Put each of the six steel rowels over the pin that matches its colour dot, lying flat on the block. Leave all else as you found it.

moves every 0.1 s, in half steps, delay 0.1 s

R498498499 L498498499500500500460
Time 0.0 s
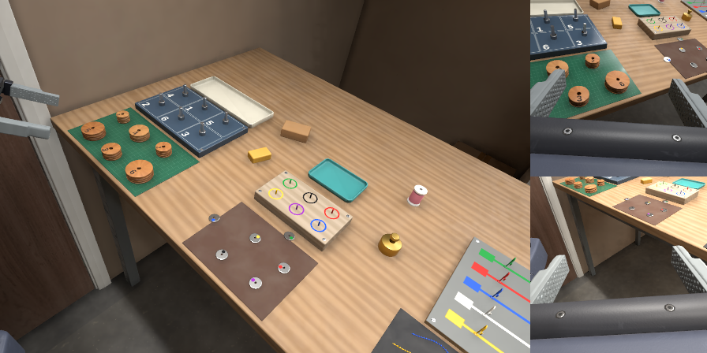C543 R499600229490525596599497511110e442538166 L421599374590535526531489406110e408523323

L508498497502498501460
L521498492506494501460
L542496484513490501500
L562496480514488504460
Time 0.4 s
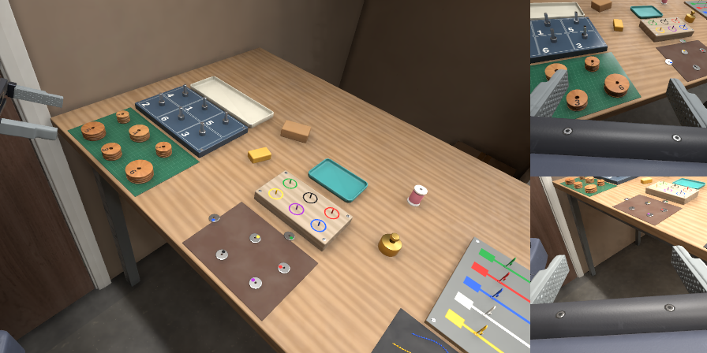C543 R499600229490526596599497511110e442538166 L424599373589534530534492406097e406521318

L580498475515484507460
L590500471513482510460
L595504469507482514471
L598508468502482519500e464508424
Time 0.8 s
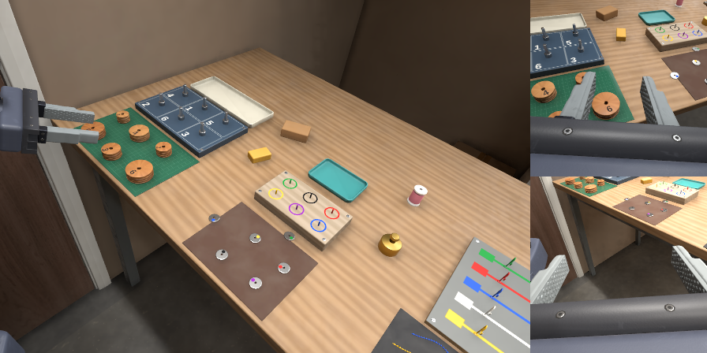C543 R499600229490525596599497511110e442538166 L443598368583535543545504411040e395518295

L595514469497484521500e480508458
L597518470494486524500e486504492
L595522469488490527500e505498518
L593526470482492529500e535492534
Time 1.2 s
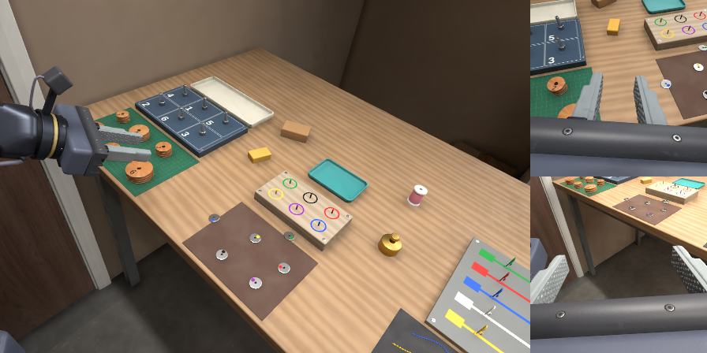C543 R499600229490525596599497511110e442538166 L465602361570550551554510416032e389519285

L588528472480494528500
L584528470478498529500
L574526477478500529500
L569526479478500529500
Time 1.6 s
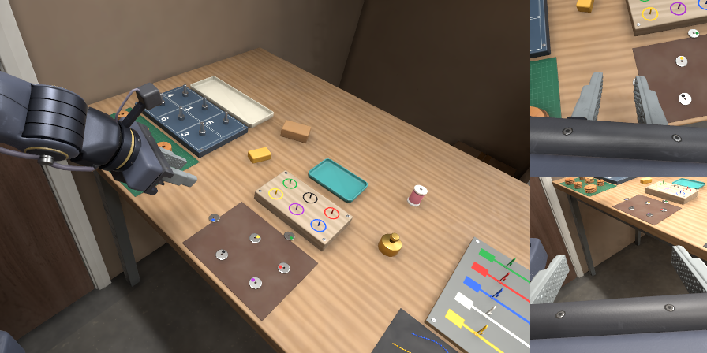C543 R499600229490525596599497511110e442538166 L484608354554572544554510417032e398518295

L560526479478502529500
L556524479476504529500
L552524482476504529500
L549524483478504529500
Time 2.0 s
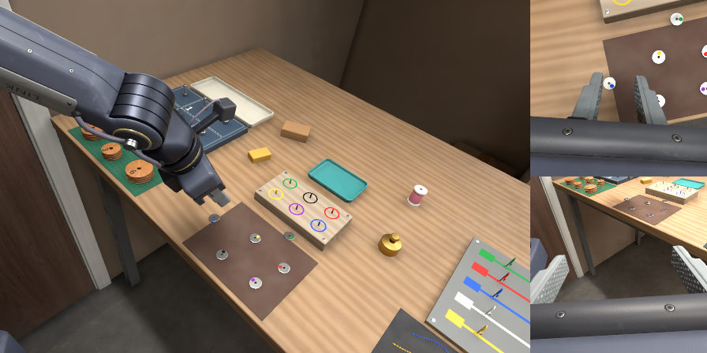C543 R499600229490525596599497511110e442538166 L497614350536588529551507414032e407522320

L547524484478506529500
L542522484478506529500
L535522485479506528500
L530524487479508528500
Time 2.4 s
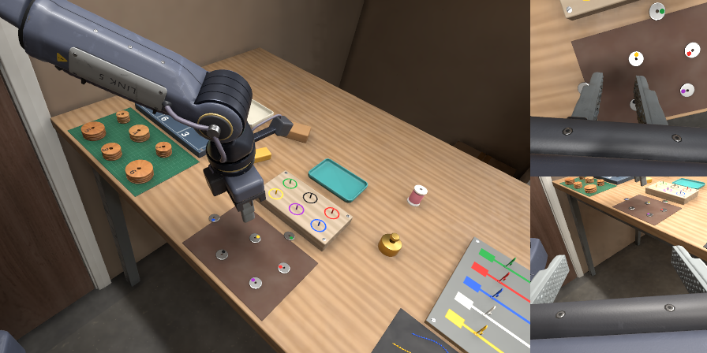C543 R499600229490526596599497511110e442538166 L508619346515598512546503411032e422535342

L525528489483506523500
L520534489489504515500
L514534493495502506500
L505532498
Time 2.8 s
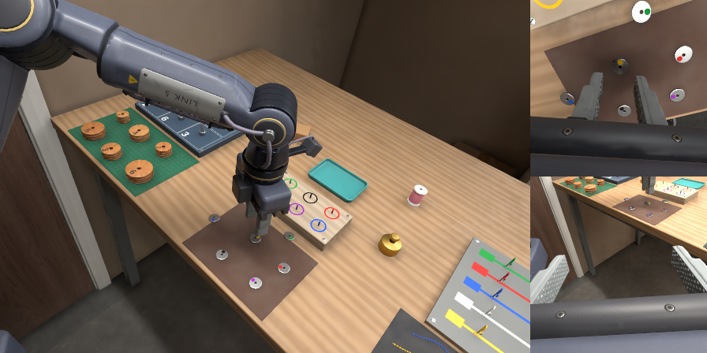C543 R499600229490526596599497511110e442538166 L514626344500600500542500409032e436547350

L500522500
L498514499
L501506498500500500500
hold
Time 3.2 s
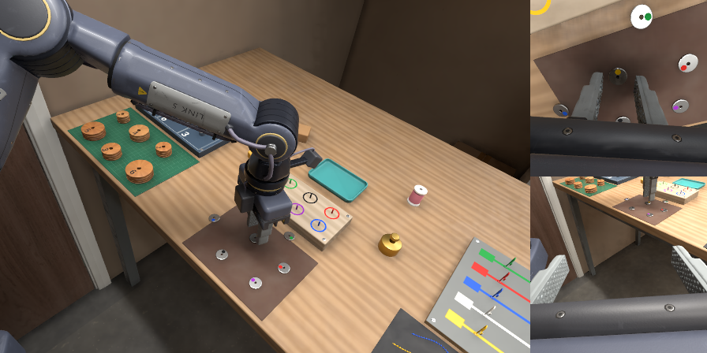C543 R499600229490526596599497511110e442538166 L514631344500600500542500409032e439550351

L498498499
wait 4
L496496498
hold
hold
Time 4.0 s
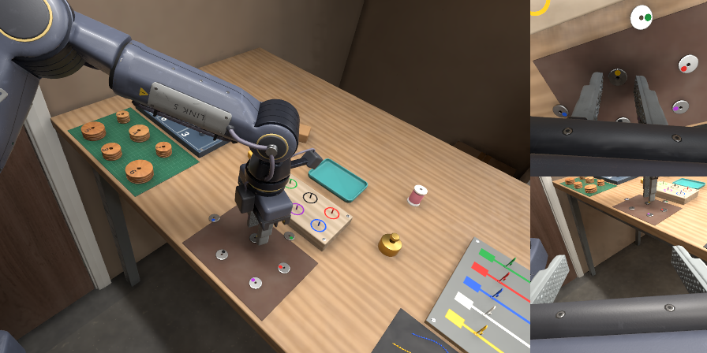C543 R499600229490526596599497511110e442538166 L514631344500600500542500409032e439550351

hold
L496508498
L496518498
L496518500
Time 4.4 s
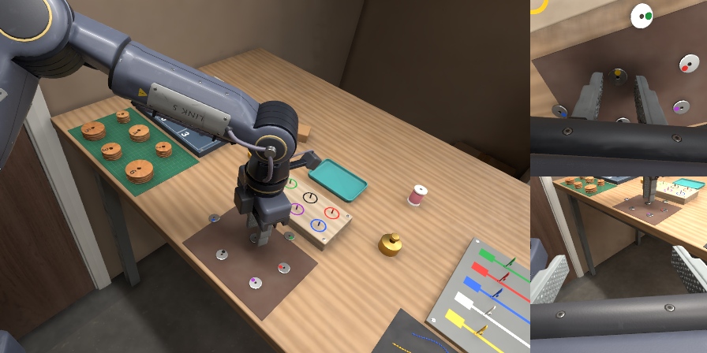C543 R499600229490526596599497511110e442538166 L514633343500600500542500409032e439550351

L497514501
L498506499
hold
L498498499
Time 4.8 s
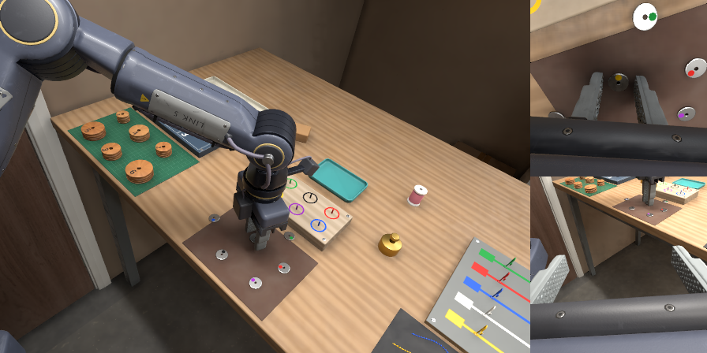C543 R499600229490526596599497511110e442538166 L514635344500600500542500409032e440551352

L498498499500500500480
L498500499
hold
hold
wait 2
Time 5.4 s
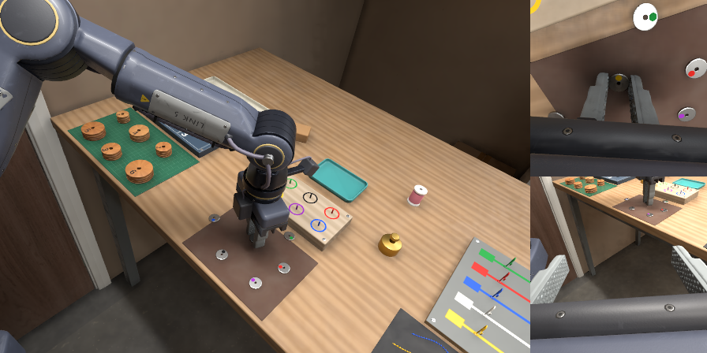C543 R499600229490526596599497511110e442538166 L514636344500600500542500409021e440552352

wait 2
L498488499
L500478500
L502466510
L505458522
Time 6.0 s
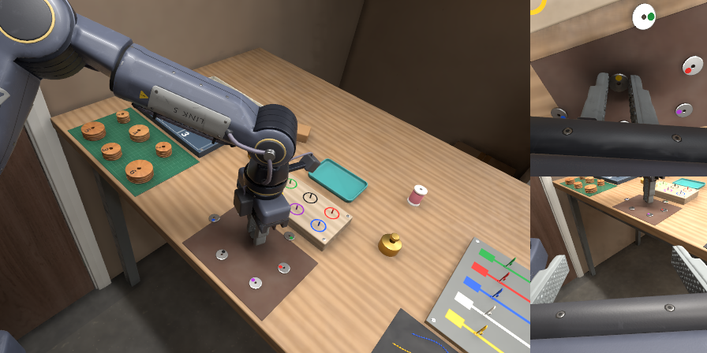C543 R499600229490525596599497511110e442538166 L514633344500600500542500409021e439551351

L514458542
L521464560
L525472571
L525480571
